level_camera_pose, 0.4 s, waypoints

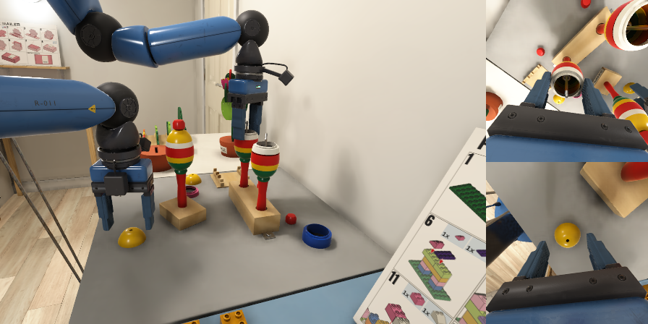R -211 296 454, 0 100 0, 100 0 9, 67. L 15 154 638, 0 100 0, -58 0 -82, 55. Base. Camera 339, 1 34 94, 100 -4 0
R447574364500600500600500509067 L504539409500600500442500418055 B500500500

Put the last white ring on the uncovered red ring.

R447579364 L504539409500600500442500418068
